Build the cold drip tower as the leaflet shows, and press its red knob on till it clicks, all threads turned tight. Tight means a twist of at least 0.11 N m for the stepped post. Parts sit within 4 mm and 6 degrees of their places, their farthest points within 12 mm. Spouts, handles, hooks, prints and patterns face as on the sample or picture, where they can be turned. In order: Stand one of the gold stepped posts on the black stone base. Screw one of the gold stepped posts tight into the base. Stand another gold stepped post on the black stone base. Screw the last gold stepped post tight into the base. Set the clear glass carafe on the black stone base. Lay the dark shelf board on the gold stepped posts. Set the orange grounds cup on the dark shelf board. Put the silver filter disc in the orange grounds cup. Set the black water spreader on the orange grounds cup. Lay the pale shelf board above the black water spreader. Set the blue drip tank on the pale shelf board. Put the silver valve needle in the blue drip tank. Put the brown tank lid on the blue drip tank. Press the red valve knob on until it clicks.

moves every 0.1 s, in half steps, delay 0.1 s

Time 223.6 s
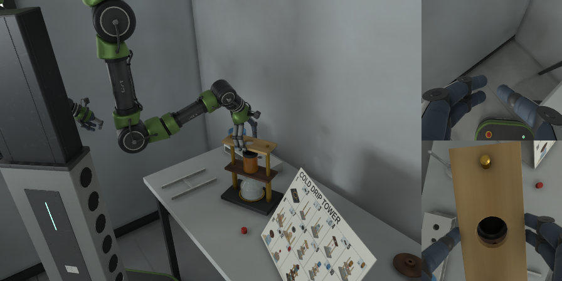C529 R520675556517598487441499419074t500455645i512546647m488546647e420639522 L349680628513582556597500478012t500515645i512486646m488486647e313633515

Rt500512499i500489499m500490499
Rt500499500i500500501m500500501
Rt500498500i500502500m500502500
Rt500498500i500503500m500503500
Rt500497500i500503500m500503500
Rt500492500i500507500m500507500
Rt500493500i500505500m500505500
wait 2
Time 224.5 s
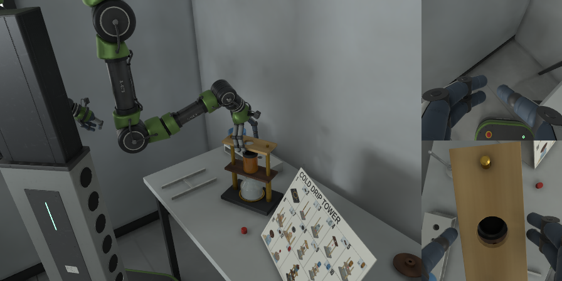C529 R520675556517598487441499419090t500447645i512553647m488553647e420639522 L349680628513582556597500478012t500515645i512486646m488486647e313633515

hold
R499492498
R499476498
R499454503499498498500t500492501i500508500m500508500
R500432512498496496500t500490501i500510500m500510500
R502430533495488491500
R502444558492476486500t500496500
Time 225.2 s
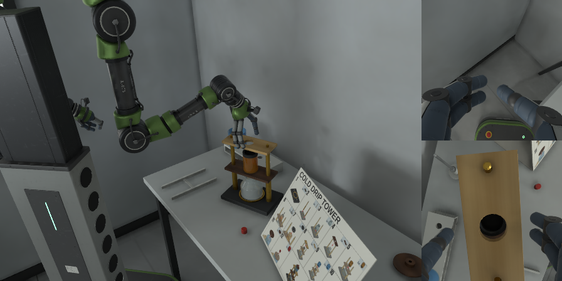C529 R520671556517598487441500419099t500441646i512557647m488557647e422639522 L349680628513582556597500478012t500515645i512486646m488486647e313633515

R503466580489466481500
R502486595487460477500
R502500599489460476500
R500512603491458475500
R499520601494458476500
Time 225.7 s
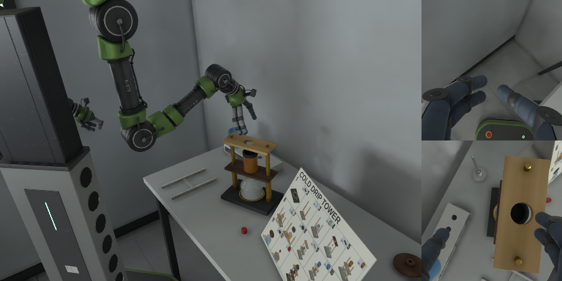C529 R521662572533593485460499408111t500435646i512563647m488563647e425640524 L349680628513582556598500478012t500515645i512486646m488486647e313633515

R496528605495456475500
R494536606496456477500
R491546608499456478500
R490554610500456479500
R487562612502454483500
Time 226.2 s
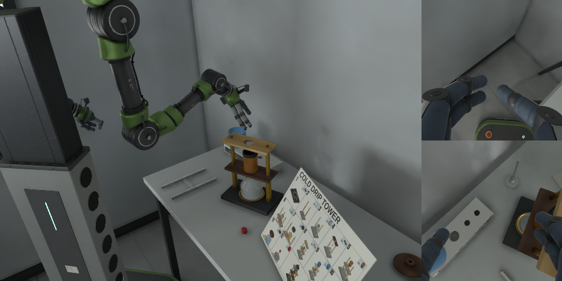C529 R521668594551586494489499401111t500435646i512563647m488563647e427639525 L349680628513582556598500478012t500515645i512486646m488486647e313633515

R482566617503454485500
R480570616503456489500
R477572616502458492500
R474576615503458496500
R471578614503460501500
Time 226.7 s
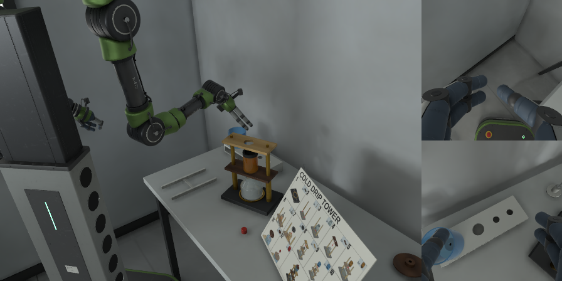C529 R519682618559580511520499402111t500435646i512563647m488563647e431639530 L349680628513582556598500478012t500515645i512486646m488486647e313633515

R468578611502462504500
R467576605501466506500
R469572597499468507500
R472560582498474505500
R478546560498480505500
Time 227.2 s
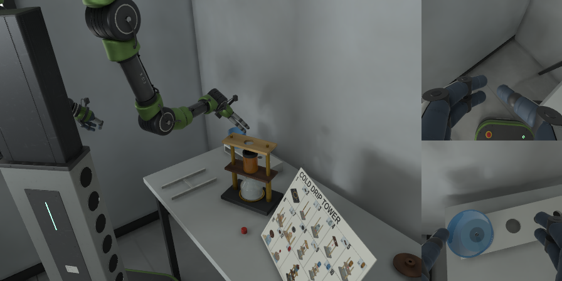C529 R513698641553581526545500411111t500435646i512563647m488563647e440636543 L349680628513582556597500478012t500515645i512486646m488486647e313633515

R485528538499486503500
R492514518
hold
hold
hold
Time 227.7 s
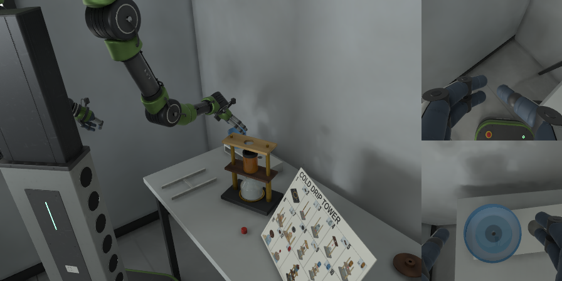C529 R510705650549582530553500415111t500435646i512563647m488563647e444633551 L349680628513582556597500478012t500515645i512486646m488486647e313633515

R499512498
R500526500t500503500i500497500m500497500
R500542500501500502500t500502500i500498500m500499500
R501546502t500508501i500494501m500494501
R500544500t500501500i500499500m500499500
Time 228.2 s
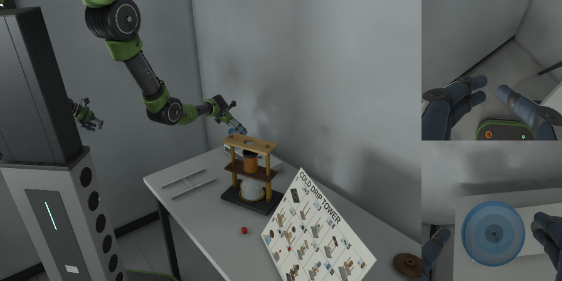C529 R510708650548582531553500415108t500437646i512562647m488562647e445633552 L349680628513582556597500478012t500515645i512486646m488486647e313633515

R499534498t500507501i500494501m500494501
Rt500498499i500501499m500500499
R498508496t500505500i500497500m500497500
Rt500497499i500502499m500502499
Rt500502499i500497499m500498499
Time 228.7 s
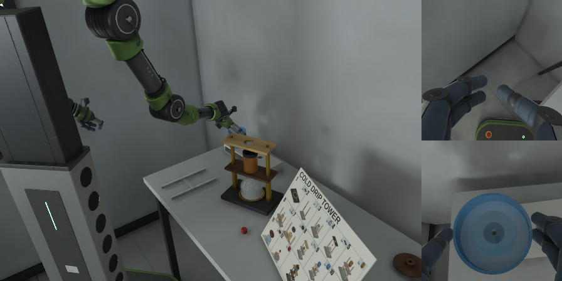C529 R510715650548582531553501415100t500441646i512558647m488558647e448631555 L349680628513582556597500478012t500515645i512486646m488486647e313633515

Rt500503499i500496499m500496499
Rt500504500
Rt500505500i500494500m500494500
Rt500506500i500494500m500494500
Ri500494500m500494500
Rt500505500i500499500m500494500
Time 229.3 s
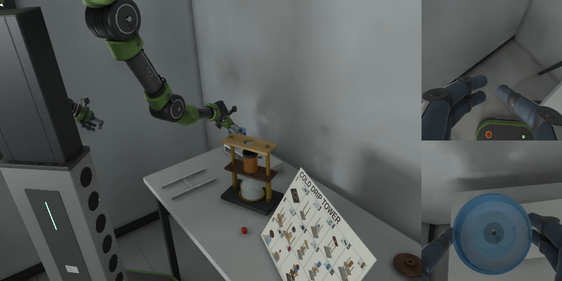C529 R510715650548582531553501415086t500448645i512551646m488551646e448631555 L349680628513582556597500478012t500515645i512486646m488486647e313633515

Ri500496501m500496501
Rt500511501i500491501m500491501
Rt500518499i500485500m500486500
Rt500519499m500486500
Rt500519499i500485500m500485500
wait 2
R497486499
R497472499
R500454500
R497440499
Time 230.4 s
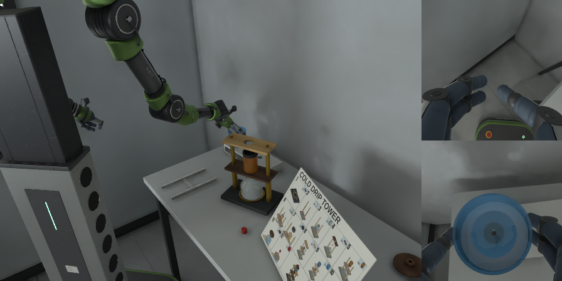C529 R510714650548582531553500415083t500450645i512550647m488550647e447632554 L349680628513582556597500478012t500515645i512486646m488486647e313633515

R487424498500496500500
R472414499500492500500
R444410499500484500500
R420412501500476500500
R401414502500470500500
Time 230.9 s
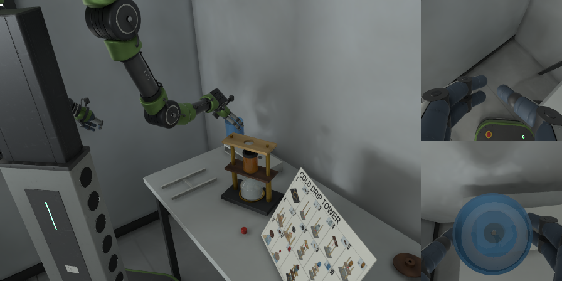C529 R507699651547582533557501418083t500450645i512550647m488550647e443634549 L349680628513582556597500478012t500515645i512486646m488486647e313633515

R392416503500468500500
R389418502500468500500
R389420502500468500500
R398424501500470500500
R408432503500472500500
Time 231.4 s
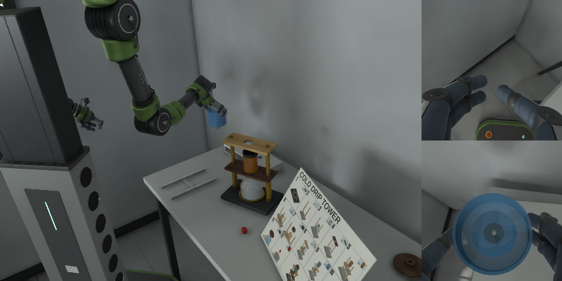C529 R485682652539582542573500431083t500450645i512550647m488550647e435637541 L349680628513582556598500478012t500515645i512486646m488486647e313633515

R429446503500478500500
R448462501501484502500
R470476500
R486488499
R495494498500498500500
